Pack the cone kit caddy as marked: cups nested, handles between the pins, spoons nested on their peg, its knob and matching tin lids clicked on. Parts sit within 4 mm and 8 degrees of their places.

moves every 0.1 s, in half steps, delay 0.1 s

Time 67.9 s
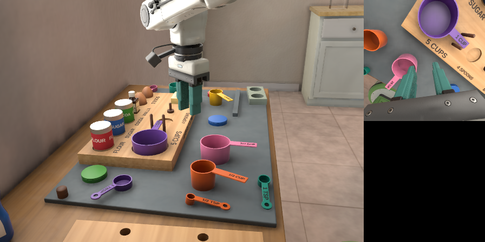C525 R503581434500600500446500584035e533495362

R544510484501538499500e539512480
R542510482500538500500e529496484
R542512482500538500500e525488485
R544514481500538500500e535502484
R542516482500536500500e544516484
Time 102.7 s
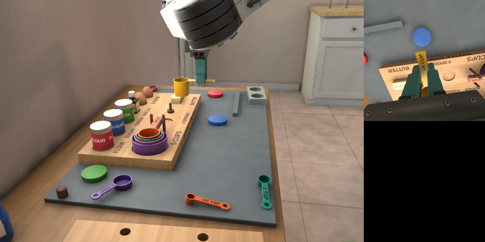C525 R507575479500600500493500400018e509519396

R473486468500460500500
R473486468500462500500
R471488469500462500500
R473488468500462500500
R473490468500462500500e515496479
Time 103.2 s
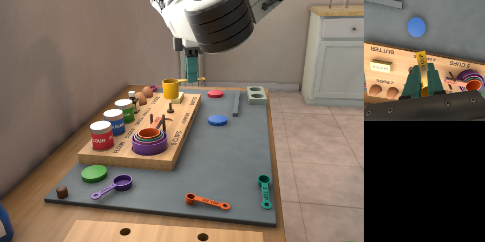C525 R500572471500600500525500403018e514520389

R473490468500462500500
R473492468500462500500
R473496468500462500500
R473500468499462501500
R473502468499460501500
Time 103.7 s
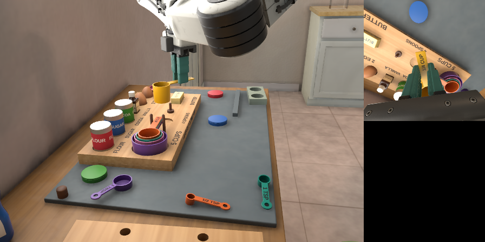C525 R493570463500600500557500418018e519521384

R473504468500460500500
R473506468500462500500e515504487
R473510468500462500500e514504488
R473510468500462500500
R473514468500462500500
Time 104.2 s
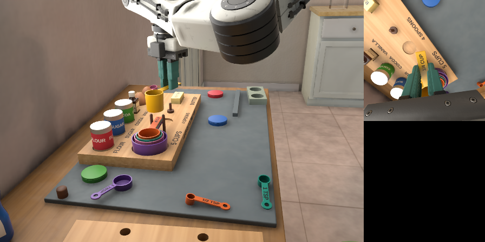C525 R485572453500600500584500446018e524523381

R471514469499462501500
R474516469499462501500
R475516471500466500500
R480514478500472500500
R487510485500482500500e506502497
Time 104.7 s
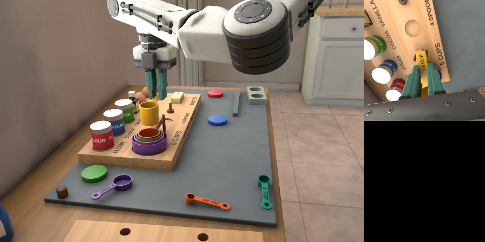C525 R478576446500600500597500476018e527527380

R494504492500490500500
hold
hold
hold
R501512501
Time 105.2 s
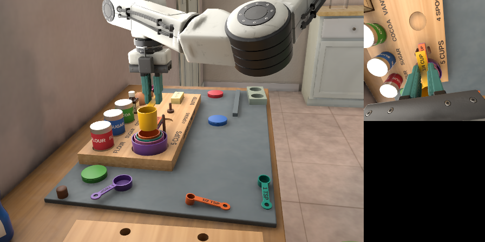C525 R477577445500600500598500480018e528527380

R501522501501502501500
R501526501
R500524500
R500534500
R500542500
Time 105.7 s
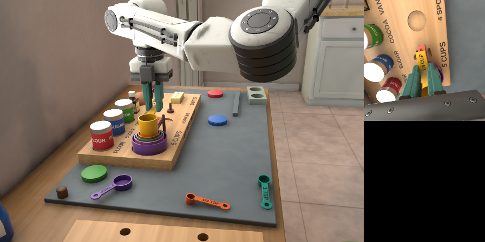C525 R477584445500600501598500480018e530530381

R500540500e506512506
R500532500500500500510
R500516500500500500508
hold
R500500500
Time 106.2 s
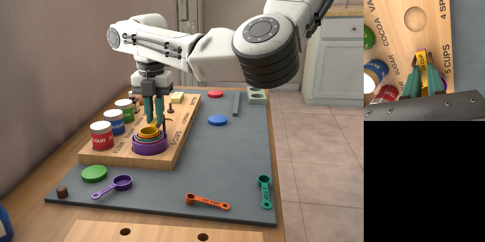C525 R477591445500600501598500480028e531532382

hold
hold
hold
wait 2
R500476500
R498456493500502500504
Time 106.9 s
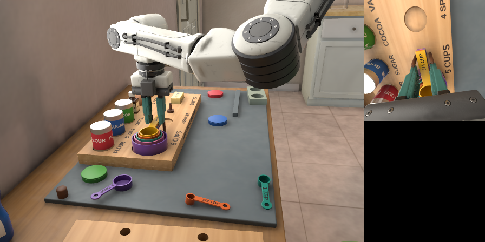C525 R477588445500600501598500479026e531532382

R485456463500510500500
R472470428500520500500e506460465
R460484406500526500500e513458460
R459498399500528500500e515464464
R459512399500528500500
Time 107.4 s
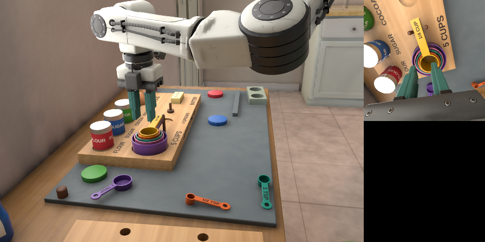C525 R469583427500600501593500462030e533523373

R460524400500528500500
R460536403499528501500
R462544407499526501500
R465550413499526501500e496498501
R468552421500524500500e489498506
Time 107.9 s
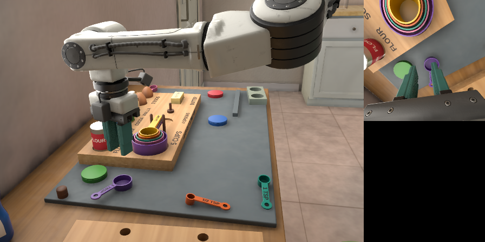C525 R458594399500600500579500439030e535521371

R475544440500518500500
R484532459499512501500
R491516480
hold
hold
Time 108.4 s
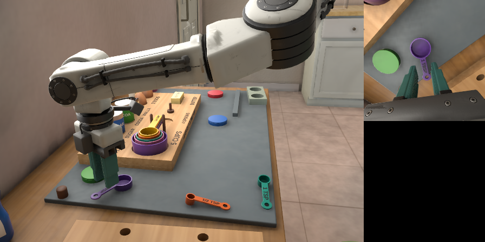C525 R455600392500600500575500433030e533522373

hold
hold
R500510500
R500522500
R500526500
R499520499500498500500
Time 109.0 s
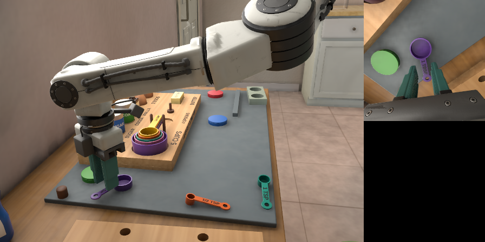C525 R455603392500600500575500434030e533524374

R500512500
hold
hold
R500498500500500500481
hold
hold
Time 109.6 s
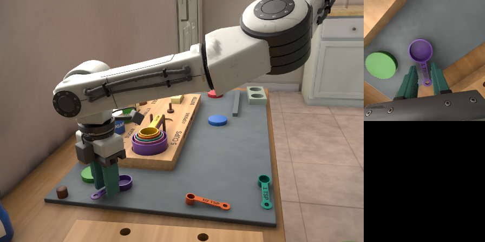C525 R454605392500600500575500434027e533524375

hold
hold
hold
R501496501500502500500
R503482506500506500497
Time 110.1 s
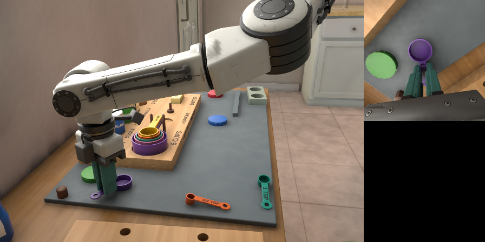C525 R455605392500600500574500433013e533524374

R506468514500512500500
R509458528500524500500e501478484
R512454539500534500500
R515452545500540500500
R516454546500540500500
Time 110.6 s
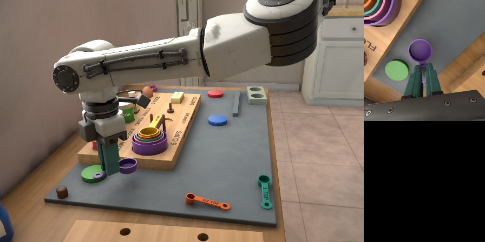C525 R457594400500600500557500418012e533520371

R516458546500540500500
R515458545500540497500
R515460545500540497500
R516464546500540500500e489476497
R516468546500540500500e489476497
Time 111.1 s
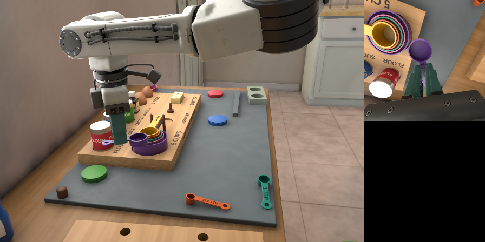C525 R461584412500600500523500403012e532514369

R514474546500540500500e487484502
R514484546501540499500e487490504
R516488546501538499500e486490506
R516492546500538500500
R516492546500540500500
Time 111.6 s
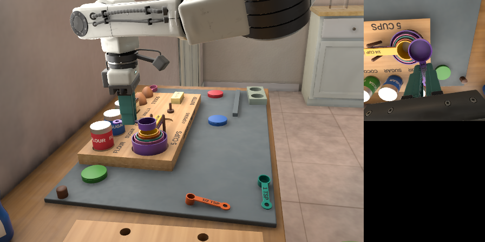C525 R465579424500600500487500401012e528511371

R515492545500540500500
R515494545500540500500
R515496545500540500500
R515494545500540500500
R516494546501540499500e478488515
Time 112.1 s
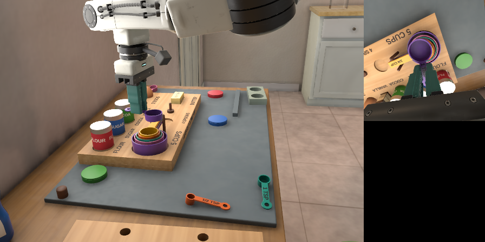C525 R469578436500600500452500413012e523510374

R516496546501538499500
R516496546500540500500
R515496545500540500500
R515498545500540500500
R515500545500540500500
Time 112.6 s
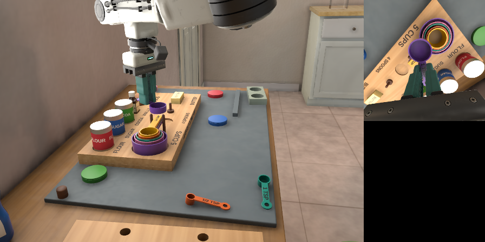C525 R474577450500600500421500439012e517508379

R515502548500540500500
R515504548500538500500
R516504546501538501500e476494524
R516506546501540501500
R515508545500540500500
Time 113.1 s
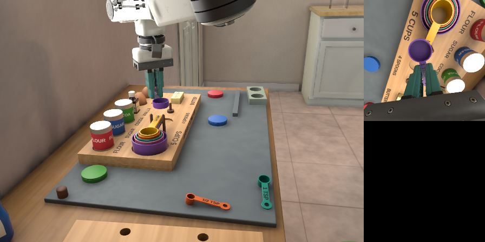C525 R478579462499600500404500471012e511507386

R515512545500540500500
R515522545500540500500
R516530546500540500500
R515536545500538500500
R513536541500536500500
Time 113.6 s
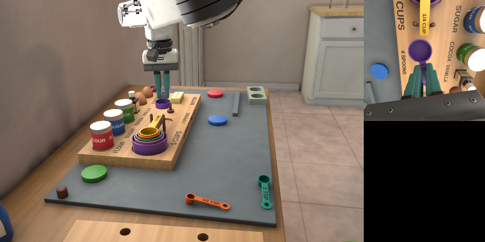C525 R482585473500600500400500504012e505510395

R513530532500528500500
R509520522500520500500e490502519
R503508511
R501502504500504500500
hold
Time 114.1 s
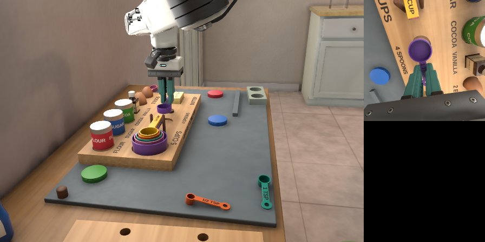C525 R484590478500600500402500520012e503511400

hold
hold
R500508500
R500518500501500499500
R500520500
R499516499
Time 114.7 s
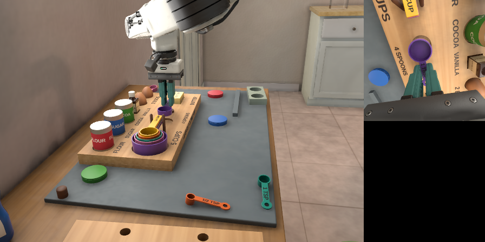C525 R484593478501600500402501520012e504513400

R500518500
R500524500
R500524500
R501520499500500500508
R501512501
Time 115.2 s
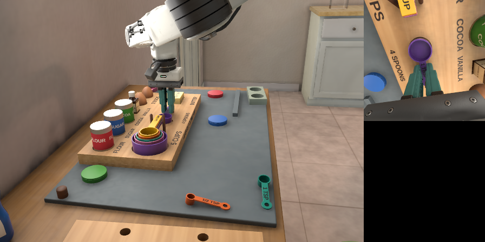C525 R484599478501600500402501520012e505516401

R500504500
hold
hold
hold
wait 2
R500478503
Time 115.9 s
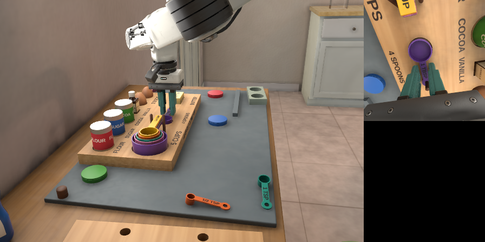C525 R484599478501600500402500520020e505517401

R499458510500500500509
R491446533503502500500
R480446558504504499500e470474540
R472458581506508500500e464480563
R469474595507510498500e467492580
